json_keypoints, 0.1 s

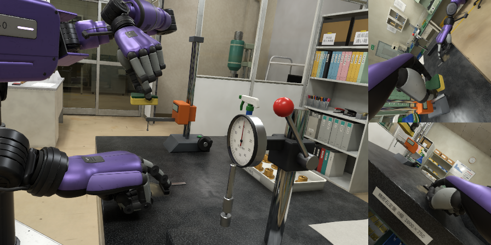R 829 -112 -27, 23 42 -88, 43 76 48, 0, tips 57 137 165, 50 192 212, 10 70 112, -17 66 103, -39 66 96. L 621 200 223, 26 22 -94, -79 61 -8, 27, tips 26 -44 218, 26 -119 220, 11 -76 127, -17 -71 114, -37 -69 103. Camera 1171 -623 360, -41 88 -23, 89 44 10
{"right": {"points": [801.5, -161.8, 78.3, 824.5, -119.2, -32.0, 833.2, -103.9, -22.4], "thumb": [56.7, 137.0, 165.2], "index": [50.4, 192.2, 212.3], "middle": [9.7, 70.5, 111.6], "ring": [-17.4, 65.9, 102.7], "little": [-38.6, 65.8, 95.5]}, "left": {"points": [589.2, 174.1, 336.0, 602.3, 214.4, 221.4, 639.4, 185.9, 225.2], "thumb": [26.2, -44.4, 218.2], "index": [26.1, -119.2, 220.0], "middle": [11.4, -76.0, 126.7], "ring": [-17.0, -71.0, 113.6], "little": [-37.0, -68.5, 102.6]}}

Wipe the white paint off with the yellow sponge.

{"right": {"points": [802.3, -159.9, 70.6, 823.6, -121.6, -41.6, 832.4, -105.9, -32.8], "thumb": [57.4, 136.9, 165.4], "index": [49.2, 180.0, 216.4], "middle": [9.6, 69.8, 112.3], "ring": [-17.4, 66.0, 103.2], "little": [-38.2, 65.9, 95.4]}, "left": {"points": [572.7, 212.3, 347.8, 594.1, 243.8, 232.8, 616.0, 220.8, 235.0], "thumb": [26.5, -48.0, 217.3], "index": [26.4, -115.2, 219.9], "middle": [11.3, -76.2, 127.0], "little": [-37.3, -68.6, 102.8]}}
